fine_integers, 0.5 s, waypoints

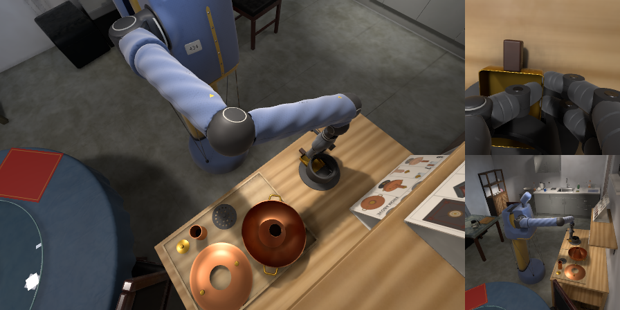R 727 169 33, -6 -1 -100, 3 100 -1, 0, tips 0 -11 175, 15 9 177, -15 8 177. Base. Camera 869 -348 978, -37 20 -91, 61 79 -8
72696,16947,3278,-436,-30776,149,0,0,-1131,17517,1517,876,17705,-1517,792,17683,0,0,0

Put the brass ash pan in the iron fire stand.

72532,16963,4320,-438,-30754,153,354,0,-1566,17579,1517,1241,17754,-1517,1175,17747,3,6,-2
